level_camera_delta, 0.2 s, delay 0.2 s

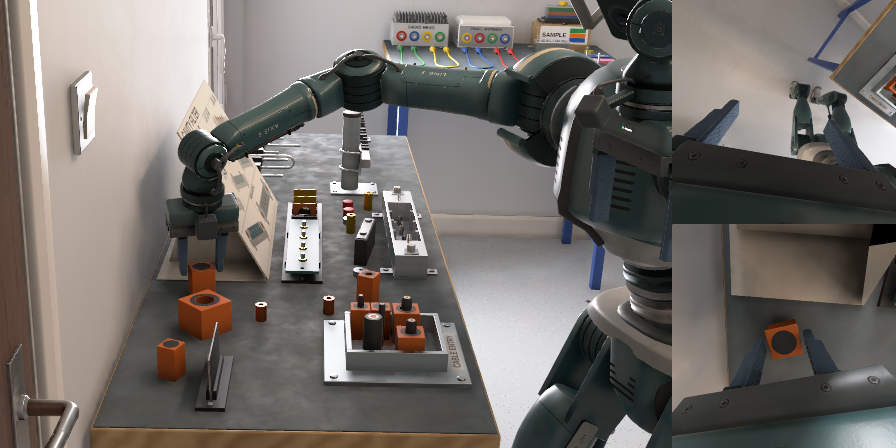R -204 642 1563, -5 98 21, 95 -2 31, 49. L 317 350 983, 0 100 0, -36 0 93, 110. Base. Camera 696, 1 34 94, 100 -3 0

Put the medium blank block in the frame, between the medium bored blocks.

R500500500500500501478 L500500500
